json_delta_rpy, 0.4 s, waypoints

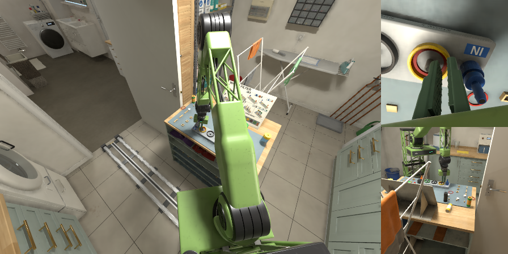R 712 4 892, 0 0 -100, 34 94 0, 10. Base. Head -8 50. Camera 18 184 1758, 64 -9 -77, -14 -99 0

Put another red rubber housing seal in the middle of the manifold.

{"arm": {"position": {"x": 7.2, "y": 1.7, "z": 59.3}, "rotation": {"roll": 0.0, "pitch": -0.1, "yaw": -1.0}}, "base": {"forward": 0.1, "left": 0.1, "turn_left": 0.0}, "head": {"pan": 0.1, "tilt": 0.0}}
